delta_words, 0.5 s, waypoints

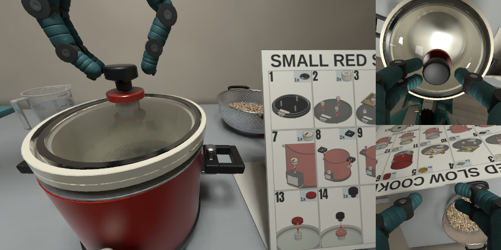R 350 -30 263, 0 100 0, -100 0 4, 40, tips 0 -29 146, 12 28 147, -12 28 146. L -74 16 176, -1 100 -1, 96 1 30, 40, tips 0 29 146, 12 -27 146, -12 -28 147. Base. Head -4 29. Camera 272, 0 48 88, 100 0 0

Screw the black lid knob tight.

R right 0t500500499i500500500m500500500 L left 3 ccw 68 tipleft 1 open 1t500500500i500500500m500500500 B500500500
